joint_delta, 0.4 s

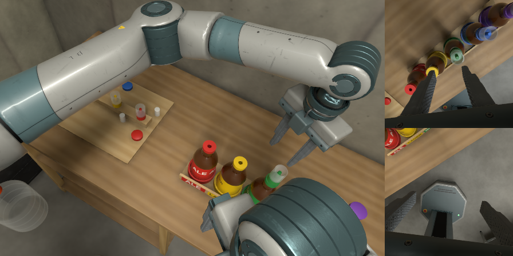R joints 104 18 -80 117 -72 96 -78, 442 -6 388, 0 0 -100, 0 -100 0, 128. L joints 92 28 -79 81 90 -102 62, 693 166 330, 1 0 -100, 16 -99 0, 52. Torso joints 800. Base. Camera 334 -6 848, 28 48 -83, 92 -37 10

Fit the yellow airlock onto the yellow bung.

R501500501499501501499500 L490644507649524496508500 T499 B500500500
